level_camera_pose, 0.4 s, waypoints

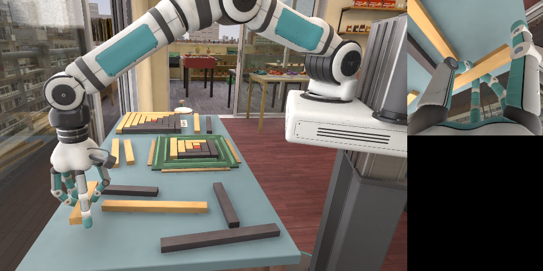R -272 352 492, 0 100 0, -98 0 -18, 24, tips 0 -21 146, 94 -30 143, 11 17 145, -10 17 146, -93 -30 144. Base. Camera 424, 1 36 93, 100 -3 0
R432588373500600500402500482024t500500500i500500500m500500500r500500500l500500500 B500500500

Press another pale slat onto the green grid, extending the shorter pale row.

R443587395500600500409500458010t500517491i496501501m497488494r503486493l503501501
